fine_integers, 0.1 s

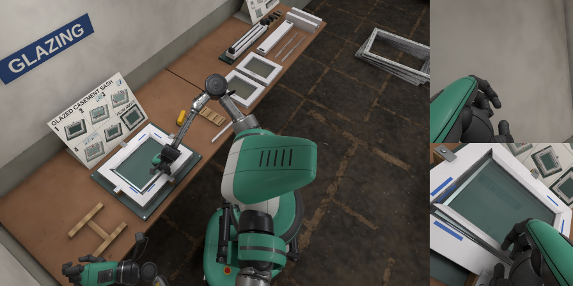R 458 -174 79, -22 14 -97, 83 -50 -26, 13, tips 17 28 106, 16 69 113, 6 44 74, -10 40 66, -21 39 59. L 603 292 393, 89 -24 -40, -46 -51 -73, 11, tips 17 -29 106, 18 -65 107, 6 -44 74, -10 -40 66, -21 -39 60. Base. Camera 227 403 1263, 0 -55 -84, -100 -8 5
45784,-17388,7857,-25349,-14249,1772,1307,1728,2845,10621,1631,6926,11350,637,4378,7393,-963,4041,6576,-2139,3928,5941,60251,29205,39296,-19651,13155,-14744,1068,1743,-2865,10647,1752,-6503,10734,642,-4363,7368,-988,-3989,6603,-2104,-3886,5969,0,0,0

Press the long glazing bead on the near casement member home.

45884,-17516,7826,-25337,-14234,1826,1311,1729,2845,10622,1580,6862,11145,632,4391,7353,-972,4059,6513,-2122,3930,5950,60296,29186,39263,-19643,13158,-14733,1063,1782,-2807,10683,1812,-6516,10728,640,-4373,7388,-991,-3992,6602,-2158,-3870,5973,7,8,4
